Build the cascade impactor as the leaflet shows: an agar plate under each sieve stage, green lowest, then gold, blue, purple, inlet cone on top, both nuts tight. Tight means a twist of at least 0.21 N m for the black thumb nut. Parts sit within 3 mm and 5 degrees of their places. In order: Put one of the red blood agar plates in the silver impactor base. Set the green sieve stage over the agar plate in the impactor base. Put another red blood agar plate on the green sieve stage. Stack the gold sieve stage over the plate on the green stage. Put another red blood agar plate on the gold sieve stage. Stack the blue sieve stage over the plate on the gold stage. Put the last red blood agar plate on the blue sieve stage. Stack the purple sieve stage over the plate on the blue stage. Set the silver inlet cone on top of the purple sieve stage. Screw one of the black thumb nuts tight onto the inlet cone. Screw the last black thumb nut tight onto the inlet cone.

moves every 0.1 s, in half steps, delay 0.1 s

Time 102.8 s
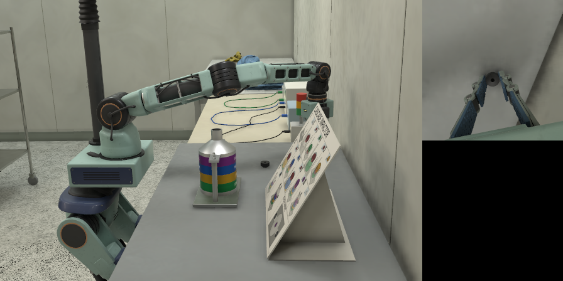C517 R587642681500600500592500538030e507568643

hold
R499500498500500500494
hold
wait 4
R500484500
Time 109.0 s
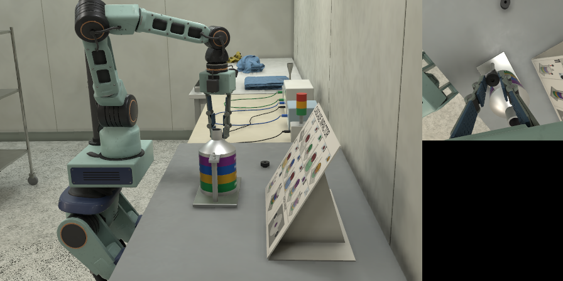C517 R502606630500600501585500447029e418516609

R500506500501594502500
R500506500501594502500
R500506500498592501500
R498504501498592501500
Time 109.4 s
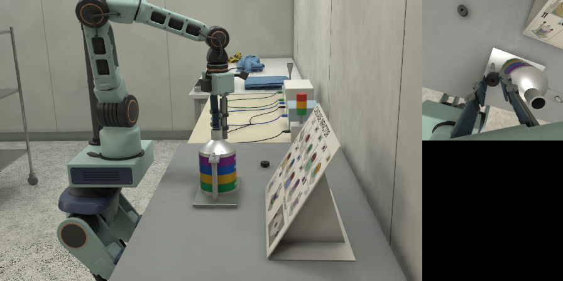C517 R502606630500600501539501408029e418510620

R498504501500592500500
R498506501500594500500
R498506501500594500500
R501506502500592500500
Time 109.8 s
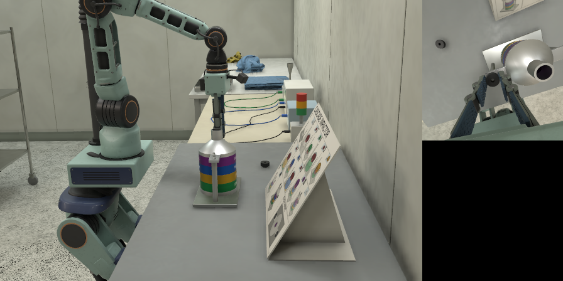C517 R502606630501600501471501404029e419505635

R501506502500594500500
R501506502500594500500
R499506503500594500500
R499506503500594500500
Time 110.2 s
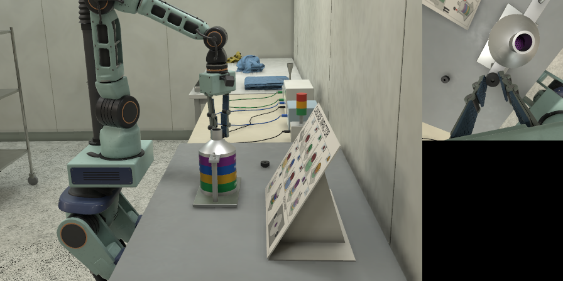C517 R502606629501600500417501444029e421503643

R501506502500594500500
R501506502500594500500
R501506502500594500500
R501506502502592499500
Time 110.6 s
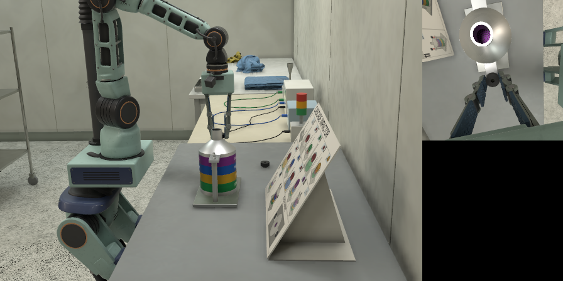C517 R501606629500600499402501519029e422503647

R501504502502594499500
R501504502500592500500
R501504502500590500500
R501506502500566500500
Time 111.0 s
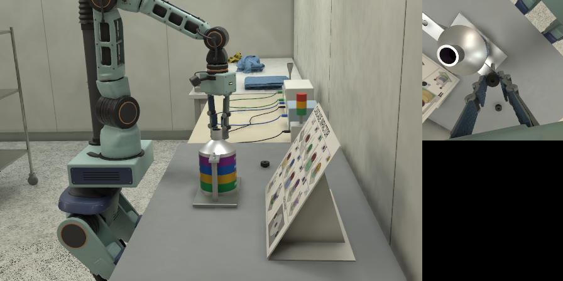C517 R501606629500600500436500577029e422503648

R501504502500530500500
hold
hold
R501500502500496500511
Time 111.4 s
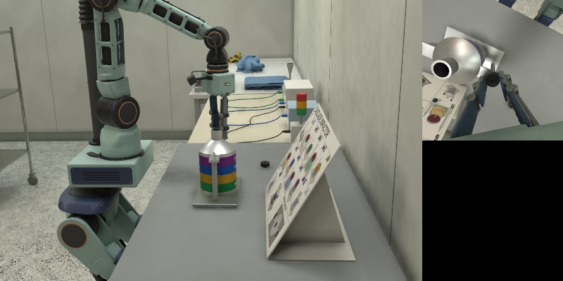C517 R501606630500600500447500585029e423503648

R501498502500486500500
R501496502500450500500e495500496
R500496500500414500500
R499500498500396500500e495500489
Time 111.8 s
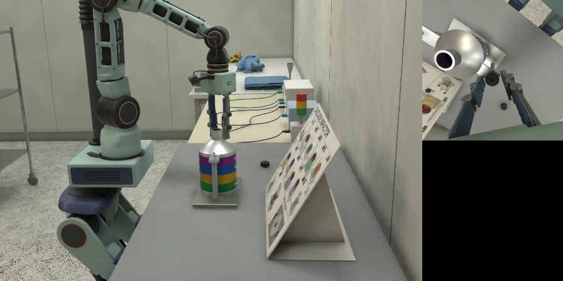C517 R502605630500600499426501568040e422503648

R500500500501392502500
R500500500501392502500
R500500500500390500500
R500500500500394500500e490506463
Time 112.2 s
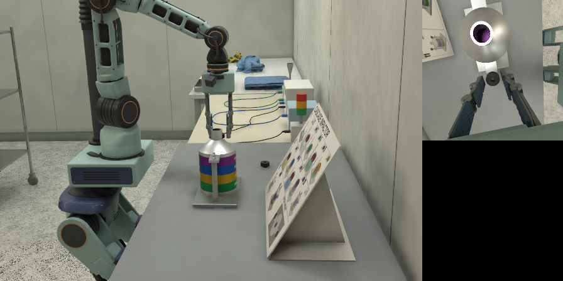C517 R502605630500600500400500493040e421503644

R500498500500394500500
R500498500500392500500
R499500498499392503500e491520430
R500500500499394503500
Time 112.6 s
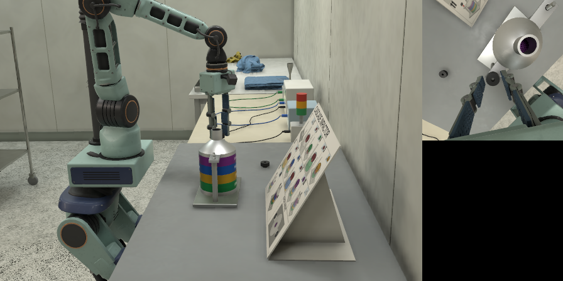C517 R501605629500600500445500417040e418507629

R501500502500392500500
R499500498500394500500
R499500498498394501500
R501500502498392501500
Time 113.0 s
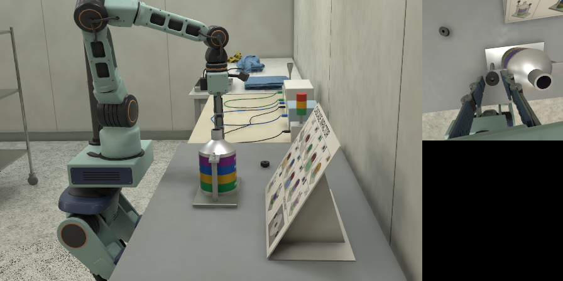C517 R501605630501600500513500401040e417513615

R500500500499392503500
R499500498499392503500
R500500500501394502500
R500498500500394500500
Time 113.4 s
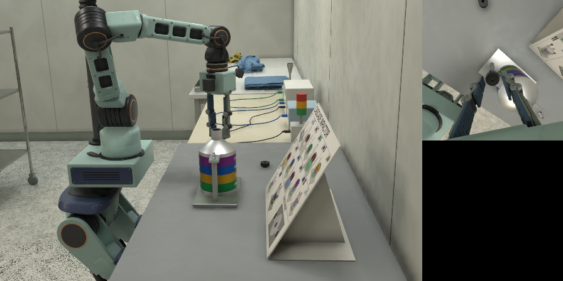C517 R501605630500600500587500450040e421527595

R500500500498392501500
R500500500498392501500
R500500500498394501500
R500500500498394501500
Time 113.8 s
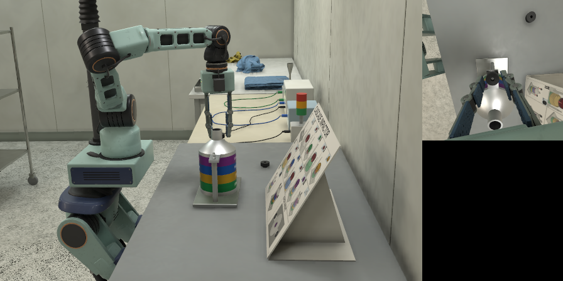C517 R502605630501600500595499530040e426540584

R498502501499394503500
R500500500499394503500
R500500500498402501500e518528486
R500500500500438500500
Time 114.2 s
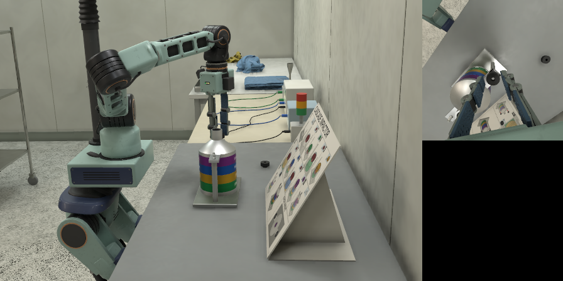C517 R502605630501600500546500589040e432551578

R498500501500478500500
hold
hold
R500500500500502500485
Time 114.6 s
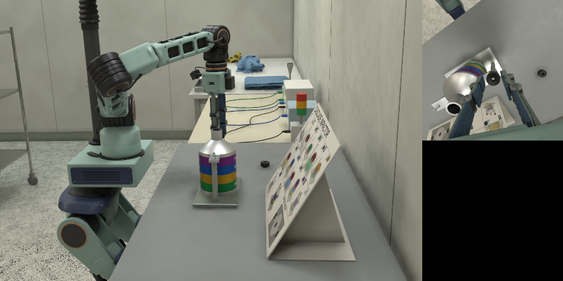C517 R501605630501600500537500593040e432551578

R500500500500504500500
R500500500500512500500
R500500500500544500500
R499500498500578500500
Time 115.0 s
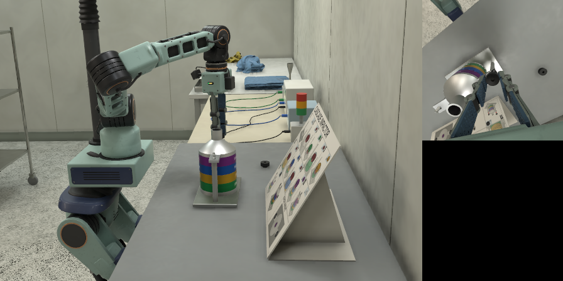C517 R501605630501600500551500586030e431549579

R499500498500592500494
R500500500500596500500
R500500500500596500500
R500500500500594500500
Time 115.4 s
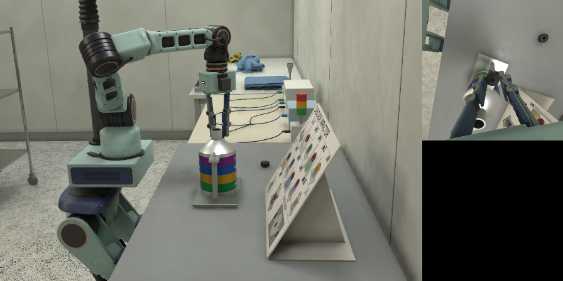C517 R502605630500600500591500541029e426539584

R500500500499596498500
R500500500499594498500
R500500500500592500500
R500500500500594500500
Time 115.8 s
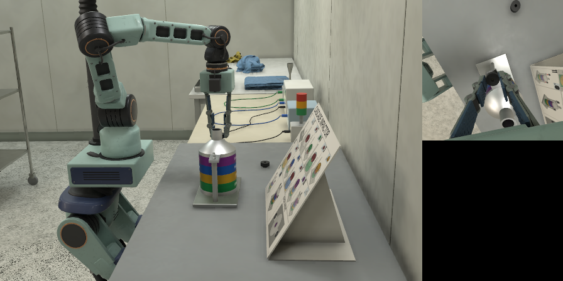C517 R502605630500600500592500462029e420524598

R500502500500594500500
R500502500500594500500
R500502500499592498500
R500502500499594498500
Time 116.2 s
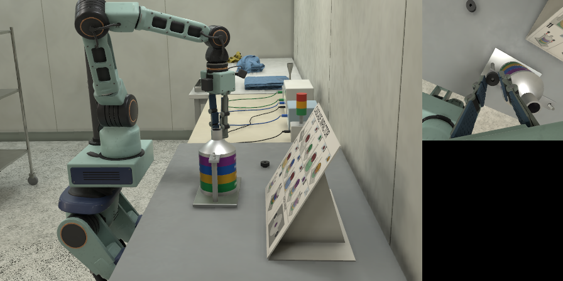C517 R502605630500600500553500415029e418517608

R500502500500594500500
R500502500500592500500
R500502500500592500500
R501502502500594500500
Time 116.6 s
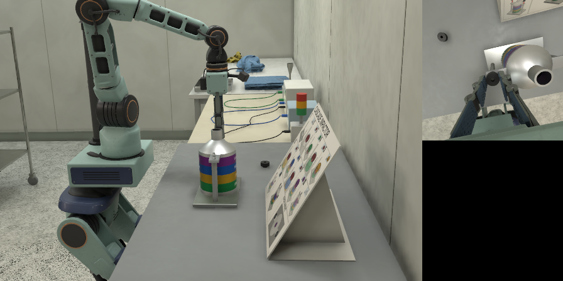C517 R502605630501600500476501403029e418507627

R501502502500594500500
R501502502500594500500
R501502502500594500500
R499502503499594498500
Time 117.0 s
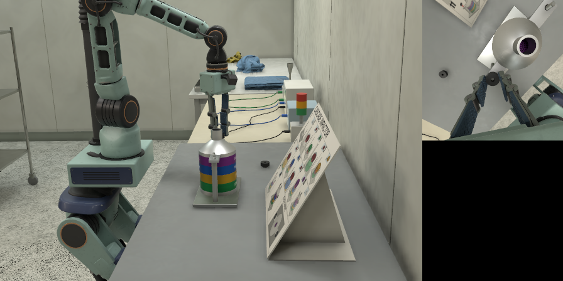C517 R502605630500600500417500444029e420504640

R499502503499592498500
R501502502500594500500
R501500502500592500500
R500500500500594500500
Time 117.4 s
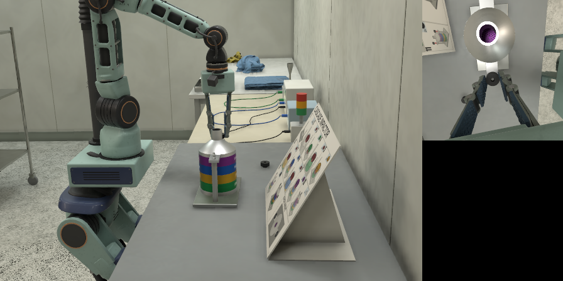C517 R501605630500600499401501511029e421503645

R500500500501594497500
R501500502499594498500
R501500502499594498500
R500500500500594500500
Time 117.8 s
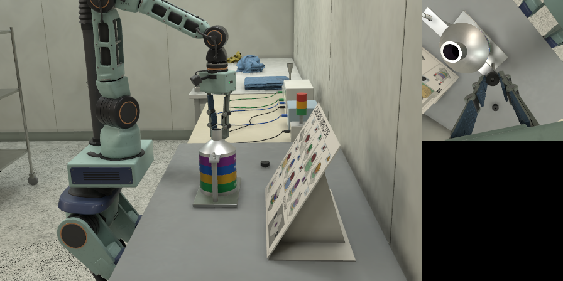C517 R501605630500600499432501573029e422503647

R500500500502584499500
R500500500499546498500
R500500500499514498500
R500500500500502500500
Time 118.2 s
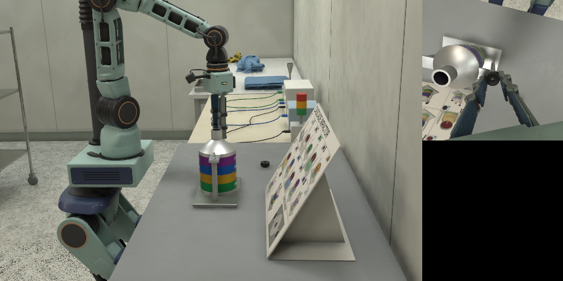C517 R501605630500600499465501594029e422503647

hold
hold
R500502500500496500511
R500502500501486502500
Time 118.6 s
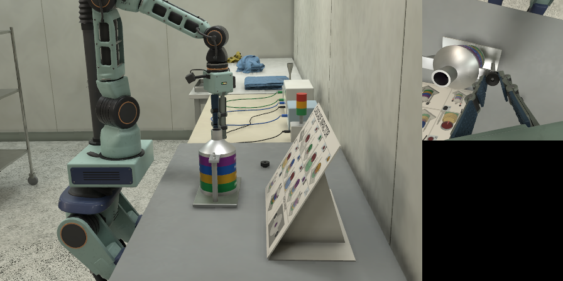C517 R501605630500600499465501594029e422503648

R500502500501450502500e505500504
R501502502500414500500
R500500500500396500500
R500500500501394502500e496502488
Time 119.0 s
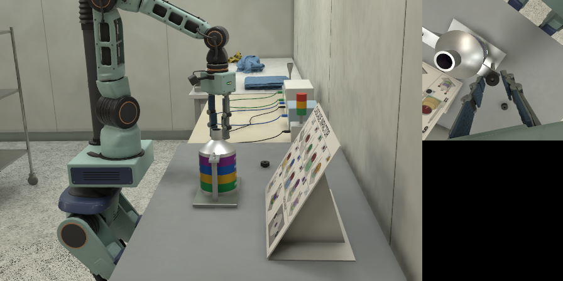C517 R501605630500600499420501560040e422503646

R500500500501394502500
R500498500500394500500e493502479
R500498500500394500500
R500500500501392502500
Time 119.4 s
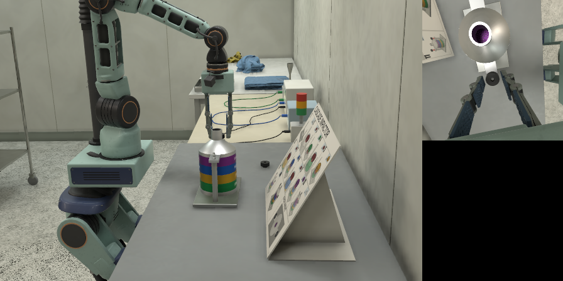C517 R501605630500600499401500484040e420503642

R500500500501394502500
R499498498500396500500
R499500498500394500500e490524429
R500500500500392500500
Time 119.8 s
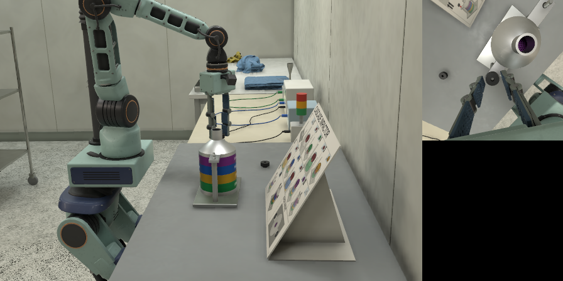C517 R501605630500600500443500418040e418507627

R500500500498394501500
R500498500498394501500
R500500500501396502500
R500500500501394502500
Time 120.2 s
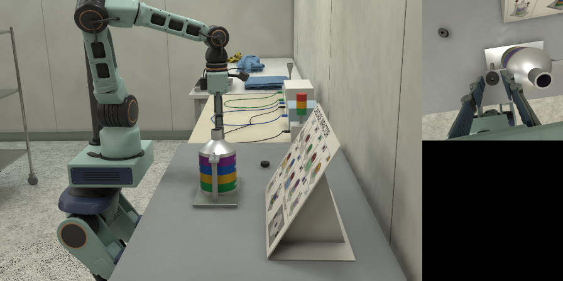C517 R501605630500600500520500402040e418516610

R500500500500394500500
R500500500498394501500
R500500500498392501500
R500500500499396503500
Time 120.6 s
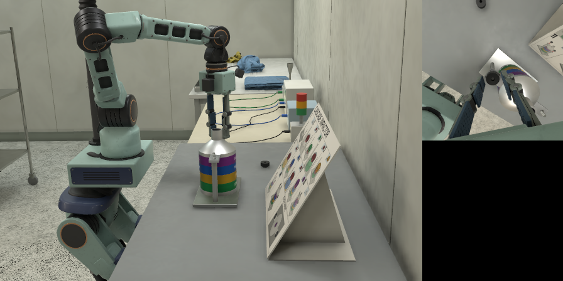C517 R501605630501600500585499448040e421528594

R500500500499396503500
R500500500500396500500
R500500500500396500500e529564451
R500500500499392503500
